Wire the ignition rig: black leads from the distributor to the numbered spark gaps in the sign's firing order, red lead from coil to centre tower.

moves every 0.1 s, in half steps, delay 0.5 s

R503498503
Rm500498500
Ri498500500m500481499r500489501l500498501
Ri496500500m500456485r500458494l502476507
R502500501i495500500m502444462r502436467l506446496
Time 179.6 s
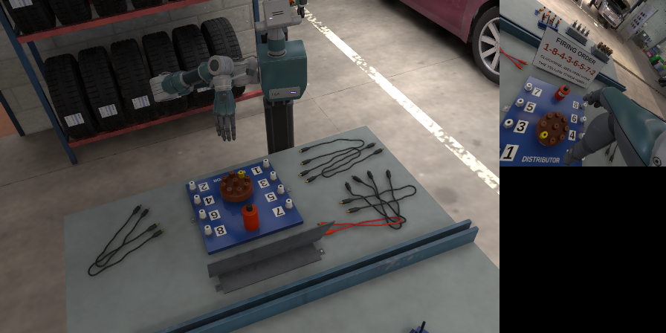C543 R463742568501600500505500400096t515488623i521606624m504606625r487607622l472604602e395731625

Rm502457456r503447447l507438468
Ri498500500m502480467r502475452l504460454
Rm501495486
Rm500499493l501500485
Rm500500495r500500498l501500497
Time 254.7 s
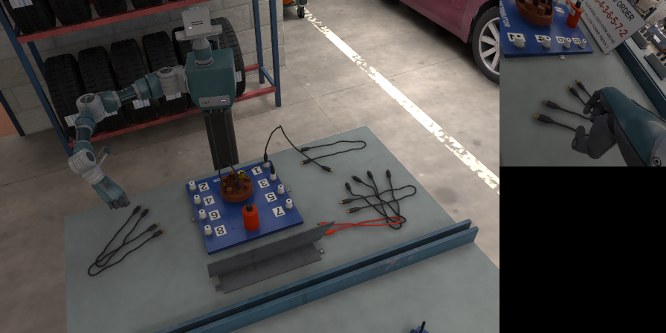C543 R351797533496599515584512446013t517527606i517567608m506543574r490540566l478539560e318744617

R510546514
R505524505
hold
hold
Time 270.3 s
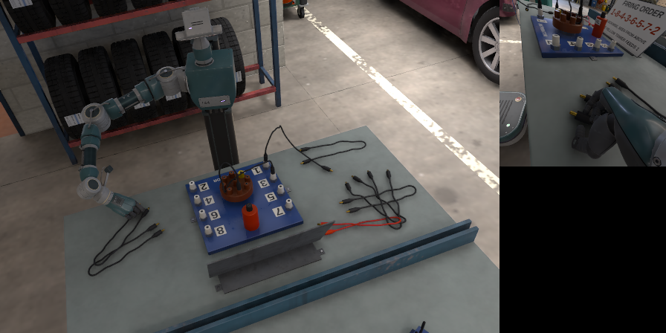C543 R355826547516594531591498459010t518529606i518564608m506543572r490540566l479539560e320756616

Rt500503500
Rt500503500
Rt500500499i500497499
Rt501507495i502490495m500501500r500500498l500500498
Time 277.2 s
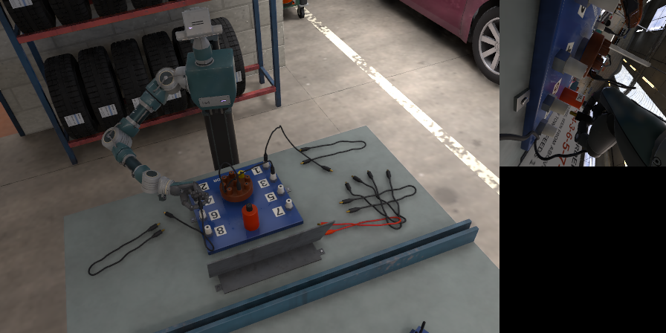C543 R429801523555525421583497556002t518537606i519561607m506545563r490543556l478541551e334784612

hold
hold
hold
R500506502
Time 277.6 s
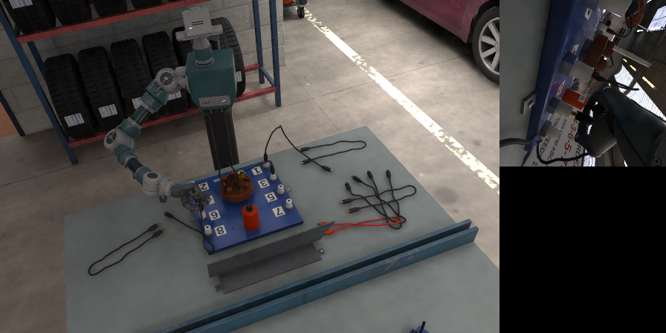C543 R429802523555525420583497556002t517537606i519562607m506545563r490543556l478541551e335787612

R500510502
R498516499
R495520497500500500500
R493526496
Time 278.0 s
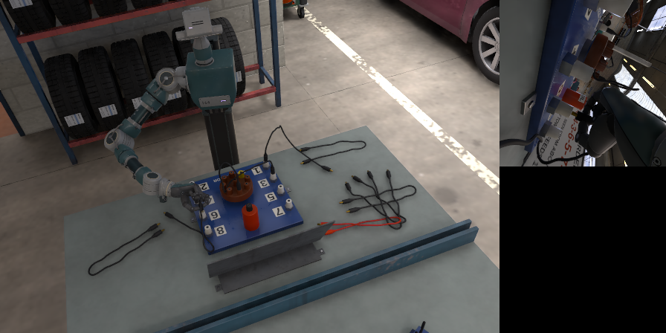C543 R429802523555525420583497556002t517537606i519562607m506545563r490543556l478541551e335787612

R493526498
R498522500e508520508
R500522500t504513493i503484491e510522508
R500522498t503514492
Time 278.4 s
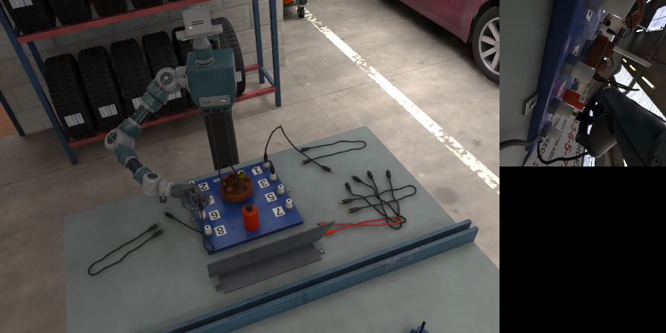C543 R428803523555525421582496556002t516537605i518562607m506545563r490543556l478541551e335788613

R497522495
hold
R493522498
hold
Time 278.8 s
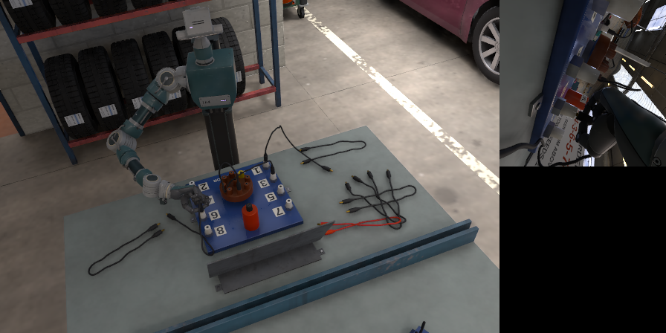C543 R428805523556524421582496556001t516537605i518562607m506545563r490543556l478541551e337790613

hold
hold
R496510499
R494504501
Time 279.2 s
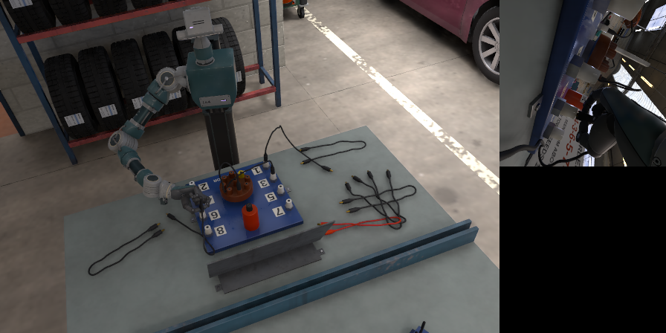C543 R429805523556524421582495556001t516538604i521562607m506545563r490543556l478541551e337791613

R490510501
R487520497
R491524498
R495524497
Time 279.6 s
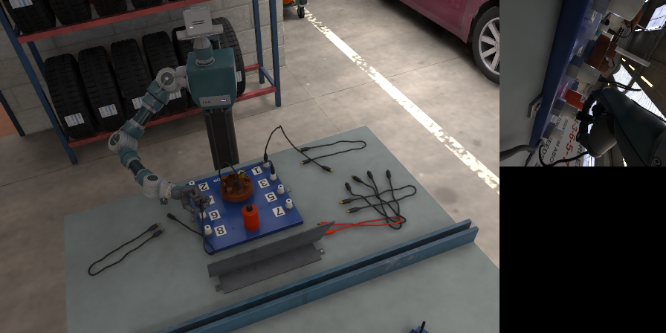C543 R428805523556524421582495556001t516538604i521563607m506545563r490543556l478541551e337791613

R495524495
R492524492
hold
R491524496
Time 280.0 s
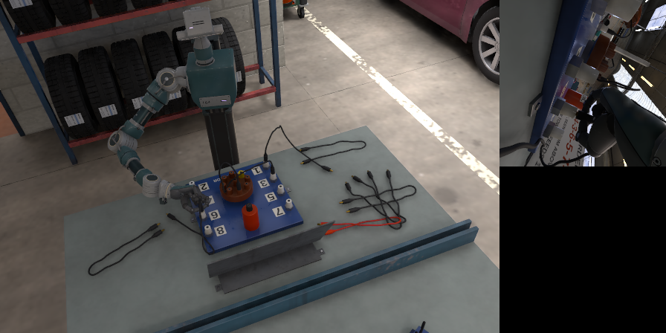C543 R428805523556524421582495556001t517538604i521563607m506545563r490543556l478541551e337791614

hold
hold
R496508501
R501500504
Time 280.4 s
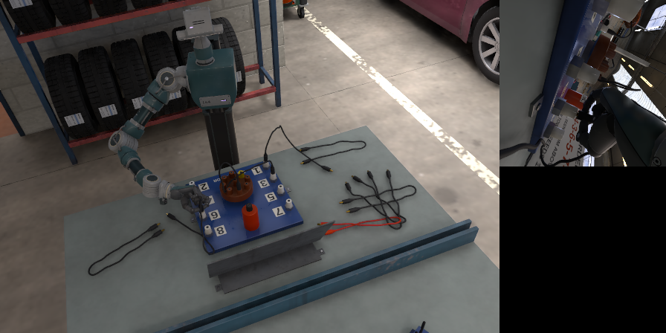C543 R428805523556524421582495556001t517539604i521563607m506545563r490543556l478541551e337791614

R503498503
R503498503
R501498504
hold
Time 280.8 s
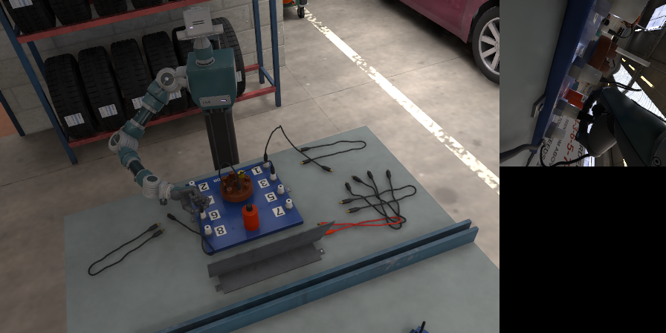C543 R428806523556525421582495556001t517539604i521563607m506545563r490543556l478541551e337792614

hold
R499502504
R499502502t501510494i500486493
Rt500503498i499495498
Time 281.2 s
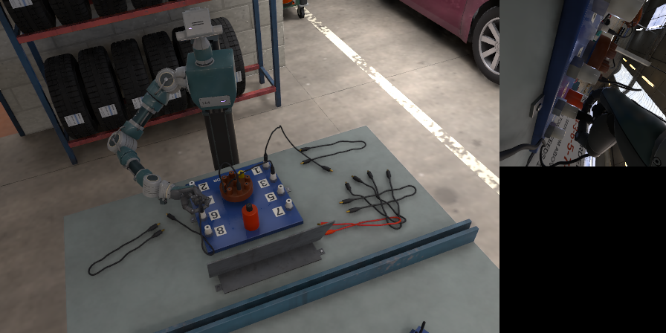C543 R428805523555525421583496556001t518538605i521563607m506545563r490543556l478541551e337791614

R500502502t500499500i500501500
Rt500499500
Rt500498501i501502500
Rt500498500i500501500
Rt500496500i500503500
Ri500503499
Rt500498500
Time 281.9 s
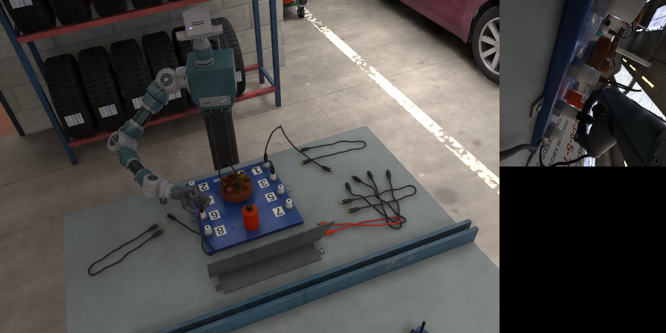C543 R428805523555525420583496556003t518536605i521564608m506545563r490543556l478541551e337791614

R503498503t500497501i499500500m500499504r500498502l500499502
Rt500496501i498499500m500500506r500499504l500499503
Rt499496501m500500506r500497505l501497504
R499498504t499497500i498499500m500500506r500499506l501499505
R489492521t499498500i498499500m500499505
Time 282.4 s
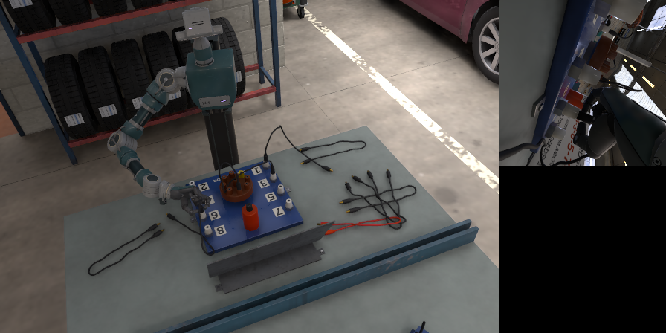C543 R428806523555525420583496556009t518533605i521568608m506545563r490543556l478541551e337791614

R478486536m500499504r500501503l500500503e468484527
R474484544r500500502e463482532
R478488536m500500501r500500502l500500502e470486528
R489492521m500500501e486494518
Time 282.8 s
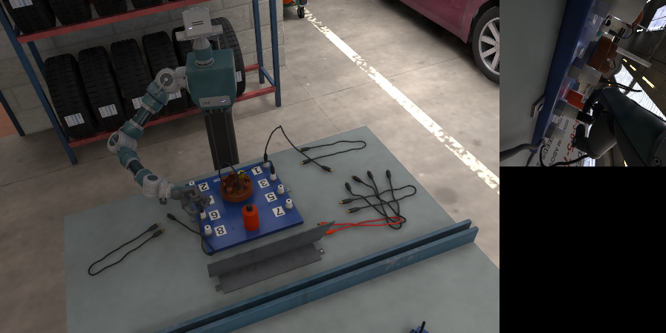C543 R428805523555525420583496556012t518529606i519568607m506545568r490541560l478540554e337791614

R498496509e496498507
Re500500502
hold
hold
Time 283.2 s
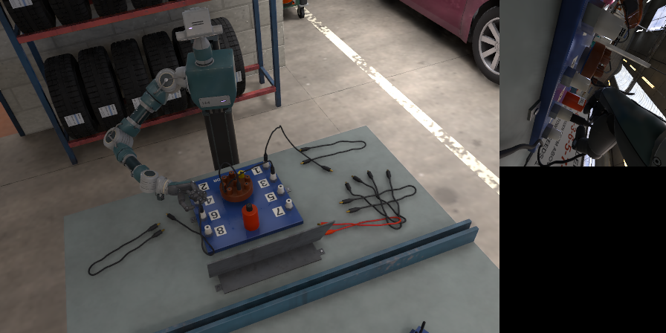C543 R424803529555525420583497556013t517527606i517567607m506544573r490541564l478539558e331789619

B503498500
B512492500
B526482500
B539474500
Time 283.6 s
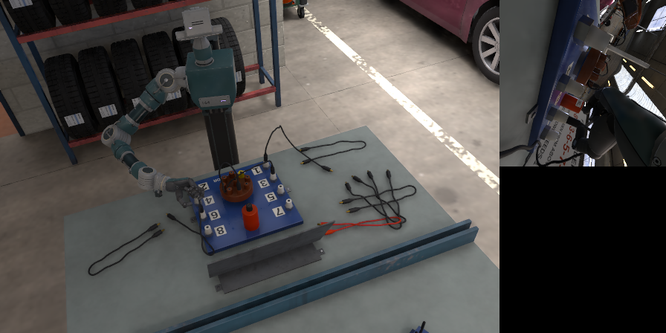C543 R422803531555525420583497556013t517527606i517567607m506544574r490540566l478539560e330788621

B546469500
B547468499
B541471499
B531478499
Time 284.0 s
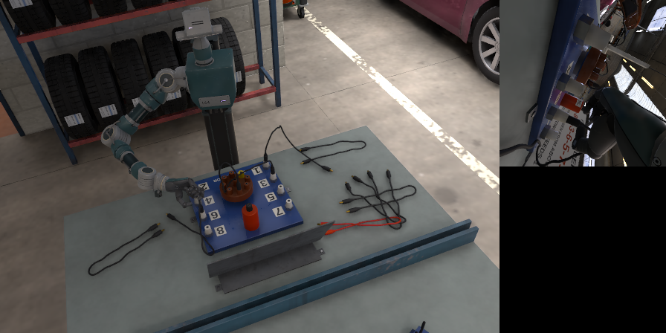C543 R422802531555525420583497556013t517527606i517567607m506544574r490540566l478539560e329787619

B517488500
hold
hold
hold
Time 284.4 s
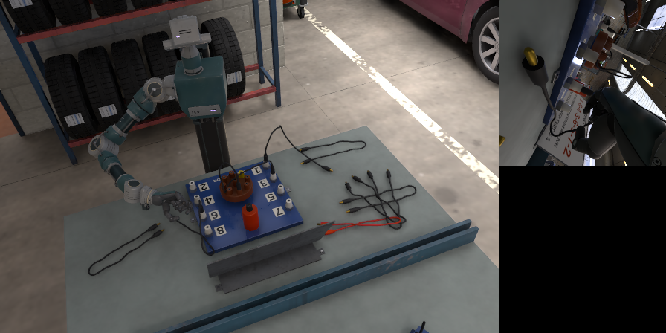C543 R410803512555525420583496556013t517527606i517567607m506544574r490540566l478539560e318788602

hold
hold
hold
hold
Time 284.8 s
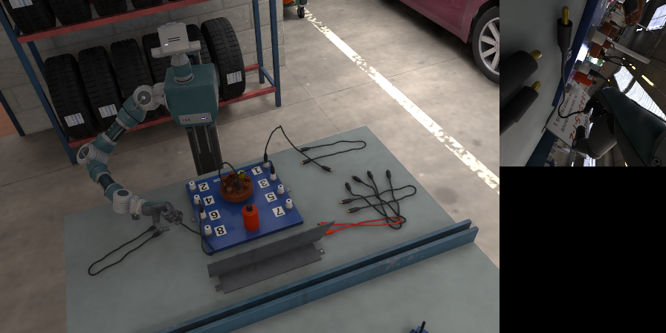C543 R405803503555525420583496556013t517527606i517567607m506544574r490540566l478539560e312787593

hold
R503498503503498505500
R503500505509498512500
R504502507516496521500
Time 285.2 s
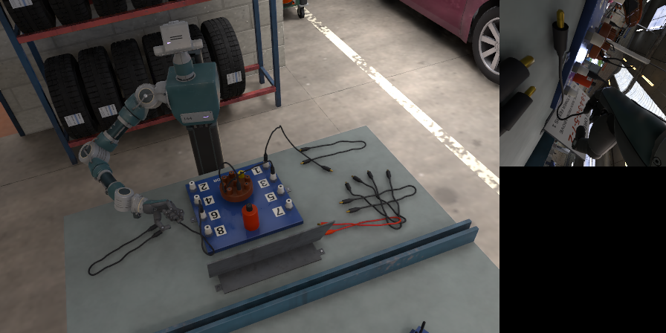C543 R405803504555525420583497556013t517527606i517567607m506544574r490540566l478539560e313788594

R502504510521496528500
R501504510526496530500
R501504510527498532500
R501504510529498532500
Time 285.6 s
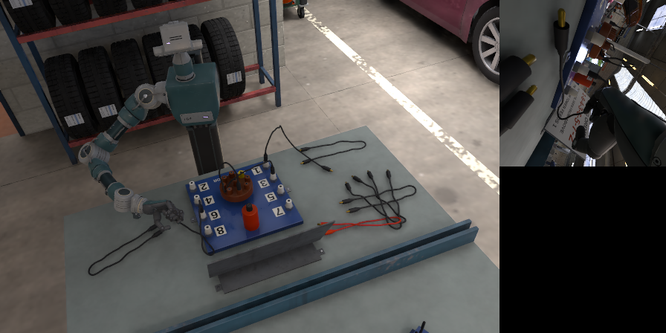C543 R405803504555526421582497557013t517527606i517567607m506544574r490540566l478539560e312787593

R501504510529498532500
R501502512528498530500e516460459
R501502512528500530500e521466460
R499500513530500529500e525468459
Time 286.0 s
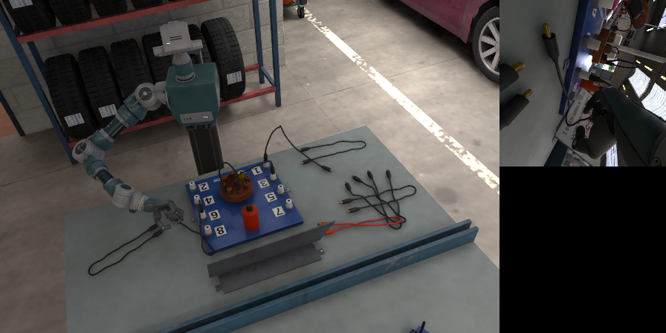C543 R405804505551545427581503559013t517527606i517567607m506544574r490540566l478539560e311778587

R500502515533500531500
R500498515530500529500
R500498516530502529500
R498500517530502529500
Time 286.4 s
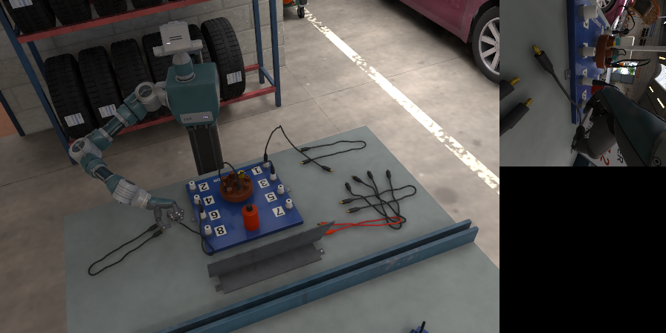C543 R405806508540569439579508561013t517527606i517567607m506544574r490540566l478539560e313770579

R498500517532502529500
R499500519534500527500
R497500519534500527500
R495500522533500525500
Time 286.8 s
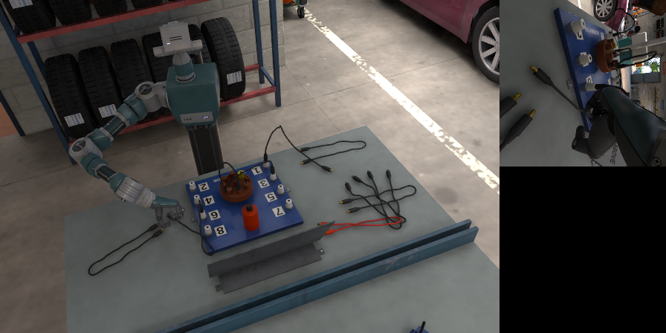C543 R404807511524586456577510563013t517527606i517567607m506544574r490540566l478539560e319764571

R494500524533500525500
R493500529533498525500
R489502532535496524500
R484502543535490522500e529498484
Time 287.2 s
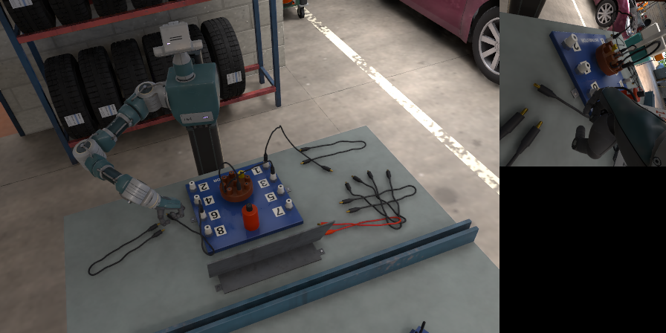C543 R403808515506597477575511565013t517527606i517567607m506544574r490540566l478539560e326761564

R478504551532486519500e516498492
R473520554525486516500
R473540548518486512500
R483548531
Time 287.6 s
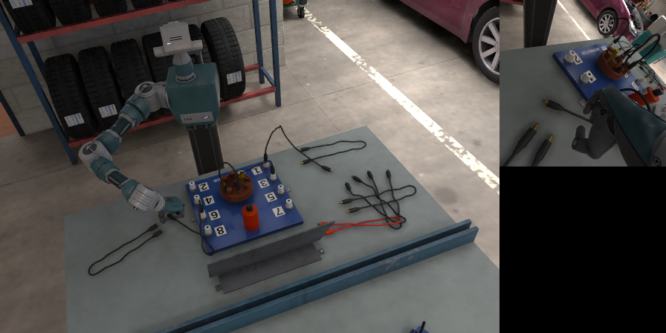C543 R401808520490599500573508568013t517527606i517567607m506544574r490540566l478539560e334759558

R495544514503496503500
R501526506
R503510503
hold
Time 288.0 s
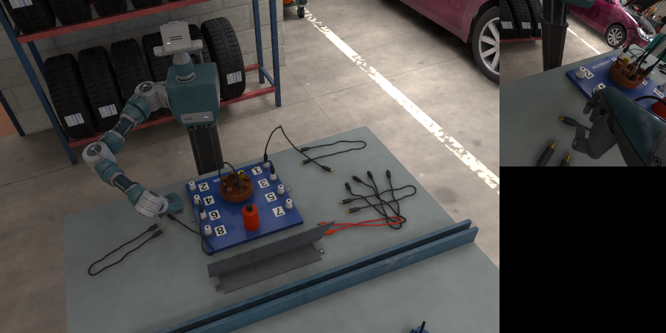C543 R396810530476595519567502574013t517527606i517567607m506544574r490540566l478539560e337759557

hold
R501512498500500498500
R501524496499500496500
R501534498
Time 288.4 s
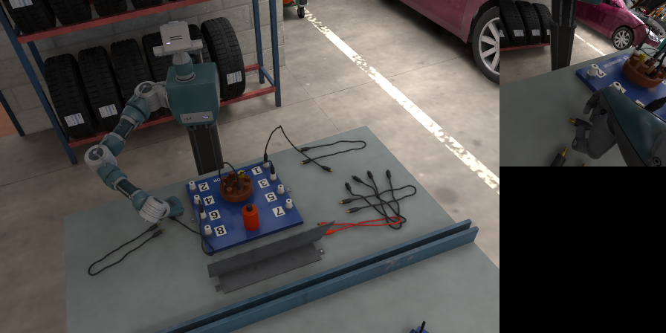C543 R393818534472593523564501577013t517527606i517567607m506544574r490540566l478539560e337764558

R502530500500500498500
R502524501
R503516503
R503510505
R504506507
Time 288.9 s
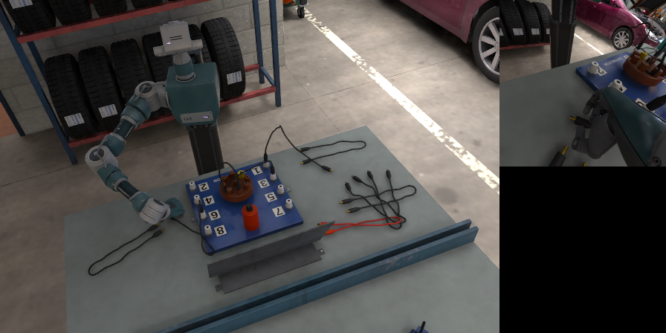C543 R393821533473594522564500577013t517527606i517567607m506544574r490540566l478539560e338765558

Rm500500502
R501504506m500500503
hold
Rt500505500i500496500
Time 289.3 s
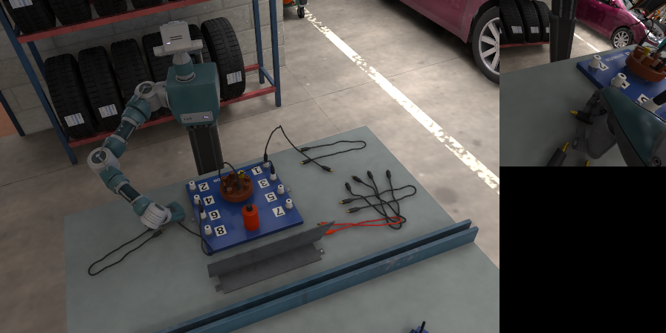C543 R394826533474594522564499577013t517527606i517567607m506544573r490540566l478539560e339767558

Rm500500502
Ri500495500
Ri500495500
Rt500501500i500501500
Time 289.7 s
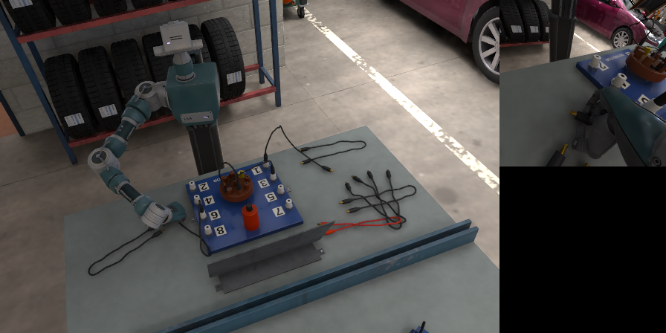C543 R394826534474594522564499577013t517527606i517567607m506543572r490540566l478539560e339768558

Rt500501500i500501500
Rt500502500
Rt500503500
Rt500503500
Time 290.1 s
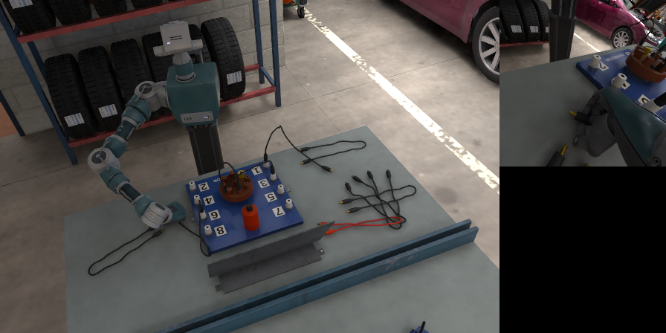C543 R394826534474594522564499577007t517531606i518563608m506543572r490540566l478539560e339768558

Rt501501499i501497499
Rt501508495i502490495m500501500r500500498l501500498
Rt502514492i503485492m500500497r500500497
R499500504t502516491i503485491l501500497
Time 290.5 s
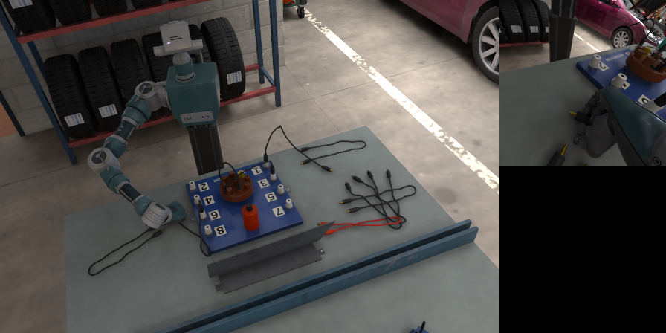C543 R394826534474594522564499577005t517533606i518564608m506543572r490540566l478539560e339768558

R499492502i502485492m500500497r500500497l501500497
R500480502i500486493m500500497r500500497
R502466501t503515492m500500497l500500498e497480495
R503456503m500500497r500500497l500500498e495476495
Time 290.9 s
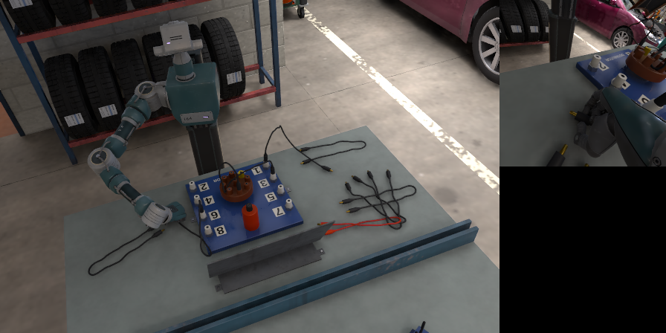C543 R394826534474594522564499577003t518534606i518562607m506543572r490540566l478539559e339768558

R502446501t504515491i501485491m500500497l500500498e495474495
R502442501e495476497
R500446502m500501498r500501497l500501498e495478497
R501462504
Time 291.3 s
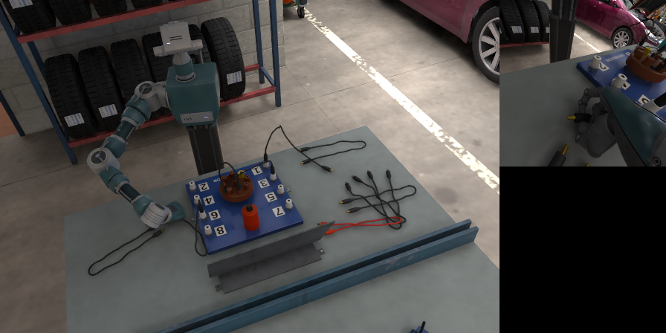C543 R394825534474594522564500577000t516536605i526559606m506543568r490540562l479539556e338767558

hold
R502494501
Ri503485492m500501500r499501499l500501499
hold
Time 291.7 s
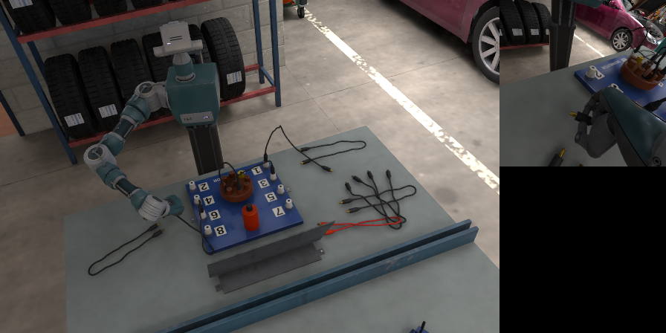C543 R394815534474594522564500577001t517536605i518561607m506543564r490540559l479539554e337762558

R501496504
R501478504
R500456502
R502448501
